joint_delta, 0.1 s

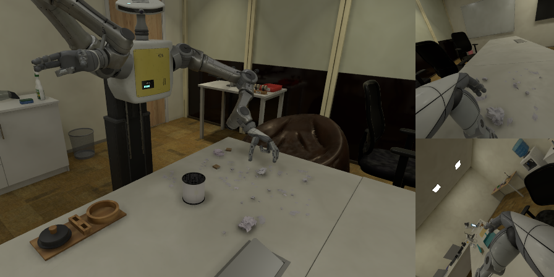R joints -8 139 10 142 -117 115 48, 363 -531 1268, 72 -69 -5, -69 -72 -9, 104, tips 9 -10 133, 26 112 135, 7 113 135, -11 44 72. L joints 53 53 -88 109 6 -61 134, 656 164 816, 25 -35 -90, -89 -45 -7, 92, tips 10 3 134, 26 -105 136, 7 -105 136, -11 -44 72. Torso joints 730. Base. Camera 1160 -887 1365, -57 73 -37, 78 62 2

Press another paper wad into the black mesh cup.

R500500500501500501501500t500500500i500500500r500500501 L493490501486491502502499t501500500i500500500m500501500r500500500 B500500500
